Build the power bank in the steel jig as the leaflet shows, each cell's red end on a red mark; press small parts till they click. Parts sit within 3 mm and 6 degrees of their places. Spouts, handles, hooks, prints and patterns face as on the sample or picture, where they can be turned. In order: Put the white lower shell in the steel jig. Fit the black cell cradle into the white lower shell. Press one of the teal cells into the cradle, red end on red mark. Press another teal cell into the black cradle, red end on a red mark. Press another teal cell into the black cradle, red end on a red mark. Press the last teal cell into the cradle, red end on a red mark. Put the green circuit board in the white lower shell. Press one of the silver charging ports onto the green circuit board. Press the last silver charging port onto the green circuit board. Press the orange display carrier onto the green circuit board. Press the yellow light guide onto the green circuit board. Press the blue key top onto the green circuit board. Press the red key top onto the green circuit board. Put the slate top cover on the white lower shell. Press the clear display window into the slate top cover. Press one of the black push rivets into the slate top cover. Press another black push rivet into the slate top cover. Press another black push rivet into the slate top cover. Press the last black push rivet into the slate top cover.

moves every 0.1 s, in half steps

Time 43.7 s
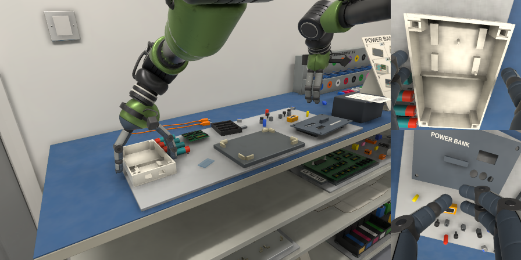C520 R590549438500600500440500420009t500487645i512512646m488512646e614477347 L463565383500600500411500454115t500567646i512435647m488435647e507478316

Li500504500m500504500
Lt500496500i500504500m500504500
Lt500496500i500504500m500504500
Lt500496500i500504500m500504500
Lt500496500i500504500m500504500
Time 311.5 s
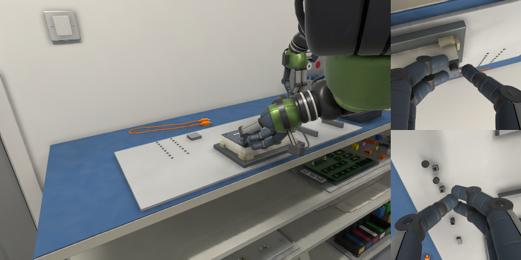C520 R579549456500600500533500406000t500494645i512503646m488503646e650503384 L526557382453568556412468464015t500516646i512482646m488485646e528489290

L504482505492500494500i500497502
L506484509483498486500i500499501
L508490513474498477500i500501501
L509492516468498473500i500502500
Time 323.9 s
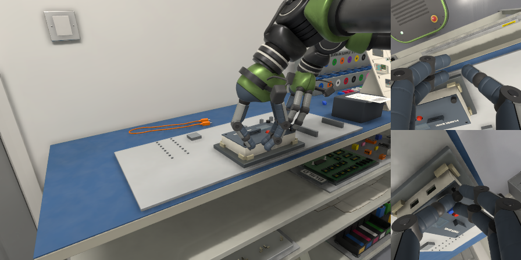C520 R558557405463587466502464407000t500491645i512512647m488503644e661503380 L526549362500600500400500498014t500516645i512485647m488485646e569486280

Rt500499500i500501500m500501500
Rt500498500i500502500m500503500
Rt500497500i500503499m500504500
Rt500496500i500503499m500505500
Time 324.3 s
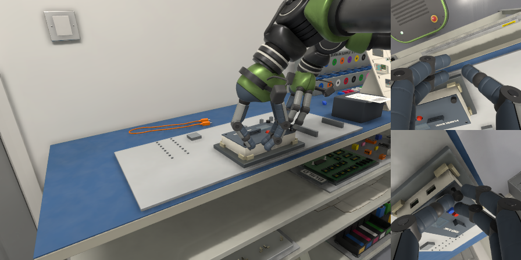C520 R558556405463587466502464407003t500489645i512515648m488504644e661503380 L526549362500600500400500498014t500516645i512485647m488485646e569486280

Rt500496500
Rt500496500i500501500
Rt500496500
Rt500496501
R500498500
R500490500
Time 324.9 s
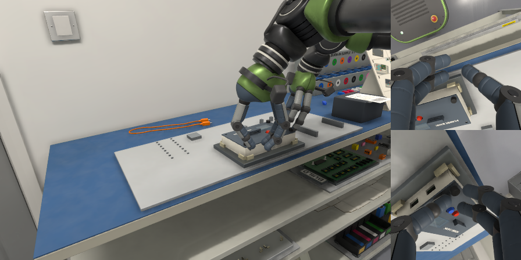C520 R558556405463587466502464407010t500486644i512517647m488508644e661503380 L526549362500600500400500498014t500516645i512485647m488485646e569486280

R500482500501500498500t500497501
R495480507509500491500t500498501m500501500
R492484511514500483500t500501500i500499500m500504501
R487490515519500479500t500501500i500498500m500505502
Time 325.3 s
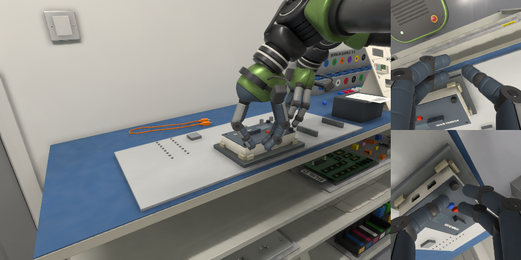C520 R558554406467589469501468405013t500483646i512517647m488509644e659503381 L526549362499600500400499498014t500516645i512485647m488485646e569486280

R487496515518502481500 L500500500
R490504510512500486500m500503502
R497510505507500493500m500502501
R502516501502500497500
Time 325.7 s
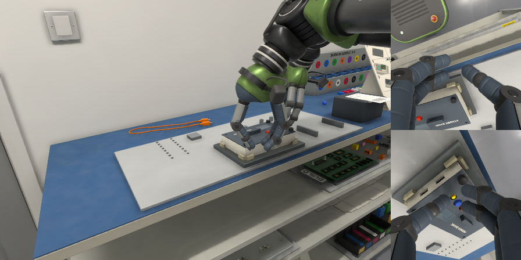C520 R556554408475594477498475403013t500484645i512515647m488514646e653503382 L526549362500600500400500498014t500516645i512485647m488485646e569486280

R503520500
R503522500
R504524501i500499500
R506528499
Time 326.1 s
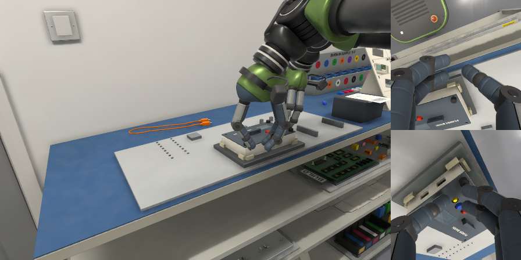C520 R556556408475594477498475403014t500484645i512515646m488514647e653503383 L526549361499600500400499498014t500516645i512485647m488485646e569486280

R506532499
R506532499
Ri500498503
hold
hold
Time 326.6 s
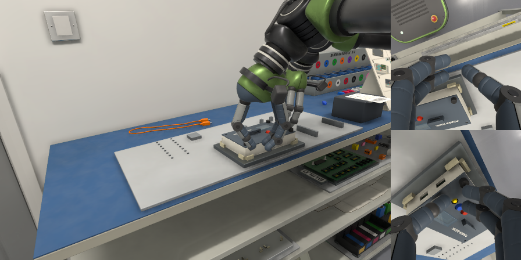C520 R556556408475594476498475403014t500484645i512516644m488514647e653503383 L527549361499600500400499498014t500516645i512485647m488485646e569486280

R507514500i500497504
R506500502i500497505
R508486506i500497505
R510478514503504500500t500499500i500499503m500502500
